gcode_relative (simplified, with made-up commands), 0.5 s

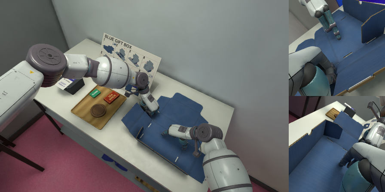R 671 -92 19, 1 2 -100, 6 100 2, 82, tips 21 -14 151, 22 122 155, 8 54 93. L 754 120 -4, 1 8 -100, 3 100 8, 5, tips 24 -24 133, 30 -44 90, 8 -55 93. Camera 264 -98 883, 53 28 -80, 54 -84 7

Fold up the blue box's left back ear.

T1 G91 G1 X0.0 Y0.1 Z0.0 A0.0 B0.0 C0.0 S67.0
T2 G91 G1 X1.0 Y-12.1 Z-0.4 A0.0 B0.0 C0.0 S5.2
